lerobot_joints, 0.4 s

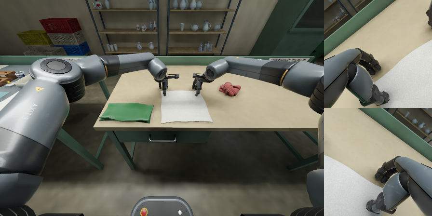R joints 91 63 -99 70 -86 42 -146, 712 -221 817, 0 9 -100, 100 -5 -1, 55, tips 17 10 124, 27 82 125, 6 81 124, -16 82 121. L joints 97 33 -96 58 -94 49 -130, 710 -18 819, -1 -8 -100, -100 5 0, 54, tips 17 -11 123, 27 -82 125, 6 -82 125, -16 -82 121. Torso joints 481. Base. Head 0 45. Camera 130 1 1238, 71 0 -71, 0 -100 0
{"right_j1.pos": 91.0, "right_j2.pos": 63.2, "right_j3.pos": -98.9, "right_j4.pos": 70.3, "right_j5.pos": -86.0, "right_j6.pos": 41.6, "right_j7.pos": -145.8, "right_grip.pos": 57, "right_thumb_x.pos": 16.7, "right_thumb_y.pos": 10.2, "right_thumb_z.pos": 123.7, "right_index_x.pos": 26.7, "right_index_y.pos": 81.9, "right_index_z.pos": 124.6, "right_middle_x.pos": 5.6, "right_middle_y.pos": 81.3, "right_middle_z.pos": 124.4, "right_ring_x.pos": -15.8, "right_ring_y.pos": 82.5, "right_ring_z.pos": 121.2, "left_j1.pos": 97.0, "left_j2.pos": 33.2, "left_j3.pos": -96.0, "left_j4.pos": 58.0, "left_j5.pos": -93.7, "left_j6.pos": 48.6, "left_j7.pos": -129.8, "left_grip.pos": 56, "left_thumb_x.pos": 16.7, "left_thumb_y.pos": -11.4, "left_thumb_z.pos": 123.4, "left_index_x.pos": 26.8, "left_index_y.pos": -82.3, "left_index_z.pos": 124.5, "left_middle_x.pos": 5.6, "left_middle_y.pos": -82.0, "left_middle_z.pos": 124.7, "left_ring_x.pos": -15.7, "left_ring_y.pos": -82.1, "left_ring_z.pos": 121.2, "t1.pos": 481.0, "forward.pos": 0.0, "left.pos": 0.0, "turn_left.pos": 0.0, "pan.pos": 0.1, "tilt.pos": 45.1}

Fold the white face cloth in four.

{"right_j1.pos": 90.8, "right_j2.pos": 63.1, "right_j3.pos": -99.1, "right_j4.pos": 70.4, "right_j5.pos": -86.3, "right_j6.pos": 41.3, "right_j7.pos": -145.4, "right_grip.pos": 51, "right_thumb_x.pos": 16.7, "right_thumb_y.pos": 15.6, "right_thumb_z.pos": 123.6, "right_index_x.pos": 26.8, "right_index_y.pos": 76.9, "right_index_z.pos": 124.6, "right_middle_x.pos": 5.6, "right_middle_y.pos": 77.7, "right_middle_z.pos": 124.2, "right_ring_x.pos": -15.8, "right_ring_y.pos": 77.5, "right_ring_z.pos": 121.2, "left_j1.pos": 97.0, "left_j2.pos": 33.4, "left_j3.pos": -96.2, "left_j4.pos": 58.5, "left_j5.pos": -94.0, "left_j6.pos": 48.5, "left_j7.pos": -129.3, "left_grip.pos": 50, "left_thumb_x.pos": 16.7, "left_thumb_y.pos": -16.5, "left_thumb_z.pos": 123.4, "left_index_x.pos": 26.8, "left_index_y.pos": -77.3, "left_index_z.pos": 124.5, "left_middle_x.pos": 5.6, "left_middle_y.pos": -77.0, "left_middle_z.pos": 124.7, "left_ring_x.pos": -15.7, "left_ring_y.pos": -77.1, "left_ring_z.pos": 121.2, "t1.pos": 480.4, "forward.pos": 0.0, "left.pos": 0.0, "turn_left.pos": 0.0, "pan.pos": 0.1, "tilt.pos": 45.0}
